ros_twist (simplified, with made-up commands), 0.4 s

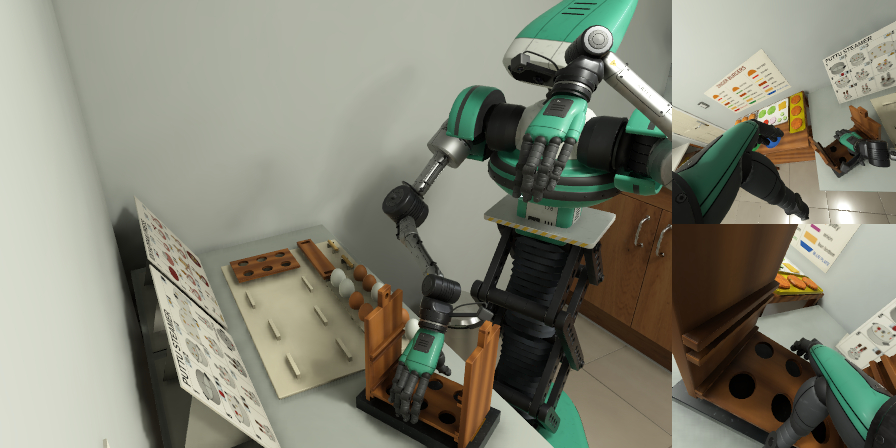R 570 16 49, 2 14 -99, 100 8 3, 96, tips 15 -32 111, 21 125 111, 4 125 113, -12 126 109, -30 121 88. L 457 125 512, 0 0 -100, -100 0 0, 96, tips 15 12 123, 21 -106 124, 4 -106 125, -13 -107 122, -28 -104 102. Base. Camera 1245 402 829, -66 -61 -44, -66 75 -4

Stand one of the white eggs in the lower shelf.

right_twist: {linear: {x: 0.014, y: 0.001, z: 0.114}, angular: {x: 0.00, y: 0.00, z: 0.00}}
right_gripper: {position: 0.096}
right_thumb: {thumb_x: 0.000, thumb_y: 0.000, thumb_z: 0.000}
right_index: {index_x: 0.000, index_y: 0.000, index_z: 0.000}
right_middle: {middle_x: 0.000, middle_y: 0.000, middle_z: 0.000}
right_ring: {ring_x: 0.000, ring_y: 0.000, ring_z: 0.000}
right_little: {little_x: 0.000, little_y: 0.000, little_z: 0.000}
left_twist: {linear: {x: 0.000, y: 0.000, z: 0.000}, angular: {x: 0.00, y: 0.00, z: 0.00}}
left_gripper: {position: 0.096}
left_thumb: {thumb_x: 0.000, thumb_y: 0.000, thumb_z: 0.000}
left_index: {index_x: 0.000, index_y: 0.000, index_z: 0.000}
left_middle: {middle_x: 0.000, middle_y: 0.000, middle_z: 0.000}
left_ring: {ring_x: 0.000, ring_y: 0.000, ring_z: 0.000}
left_little: {little_x: 0.000, little_y: 0.000, little_z: 0.000}
cmd_vel: {linear: {x: 0.000, y: 0.000}, angular: {z: 0.000}}
